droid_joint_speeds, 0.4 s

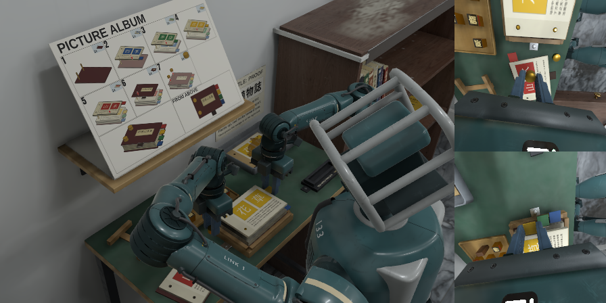R joints 100 56 -92 124 -82 92 -12, 366 -207 69, 0 -1 -100, -99 17 0, 24. L joints 122 19 -112 104 118 -75 145, 401 38 106, 0 1 -100, -94 33 1, 21. Torso joints 256. Base. Camera -75 708 970, 43 -67 -61, -84 -54 0

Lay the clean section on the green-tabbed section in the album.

[-0.08, 0.01, -0.04, 0.02, -0.10, -0.07, 0.00, 1.00, 0.00, 0.00, 0.00, 0.00, 0.00, 0.00, 0.00, 1.00, 0.000, 0.000, 0.000, 0.000]
